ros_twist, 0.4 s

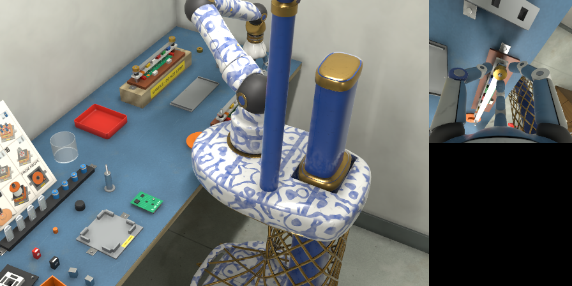R 277 -449 76, 0 0 -100, -99 15 0, 34, tips 0 -25 147, 22 13 147, -22 13 147. Base. Camera -479 1219 1275, 37 -67 -64, -87 -48 0

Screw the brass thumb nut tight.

twist: {linear: {x: 0.004, y: 0.001, z: -0.001}, angular: {x: 0.00, y: 0.00, z: 0.00}}
gripper: {position: 0.022}
thumb: {thumb_x: 0.000, thumb_y: 0.014, thumb_z: 0.002}
index: {index_x: -0.010, index_y: -0.005, index_z: 0.000}
middle: {middle_x: 0.011, middle_y: -0.009, middle_z: 0.000}
cmd_vel: {linear: {x: 0.000, y: 0.000}, angular: {z: 0.000}}
